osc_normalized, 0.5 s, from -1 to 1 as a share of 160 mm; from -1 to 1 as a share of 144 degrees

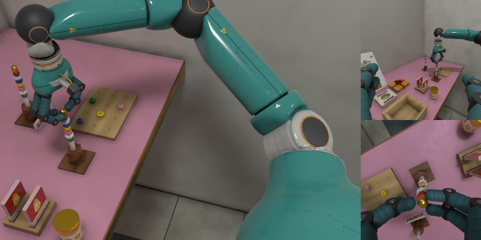R 599 -209 966, -1 0 -100, 38 92 -1, 13, tips 0 -16 130, 12 15 130, -12 14 130. L 399 274 1151, 61 -79 -7, -80 -60 -6, 126, tips 0 75 145, 12 -74 147, -12 -74 147. Base. Camera 162 346 1654, 20 -65 -73, -96 -29 0

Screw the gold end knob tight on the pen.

[0.011, 0.002, -0.001, 0.008, 0.003, 0.417, 0.78, 0.000, 0.000, 0.000, 0.000, 0.000, 0.000, 0.000, 0.000, 0.000, 0.000, 0.000, 0.000, 0.000, 0.000, 0.000, -1.00, 0.000, 0.000, 0.000, 0.000, 0.000, 0.000, 0.000, 0.000, 0.000, 0.000, 0.000, 0.000]
